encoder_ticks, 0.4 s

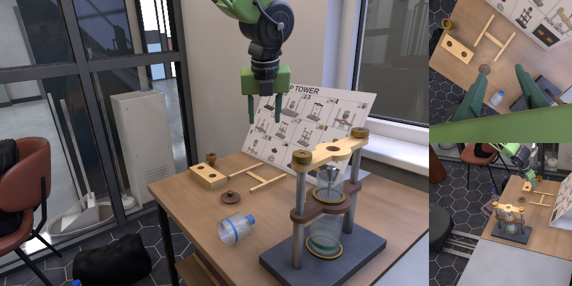R joints 0 56 72 17 44 118, 1089 41 232, 16 20 -97, 77 -63 0, 54. Torso joints 736. Base. Camera 625 -455 445, 49 79 -37, 83 -55 -8
2053,2681,2864,2239,2553,3387,54,736,0,0,2048

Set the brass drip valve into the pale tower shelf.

2007,2699,2913,2353,2448,3330,54,736,0,0,2048
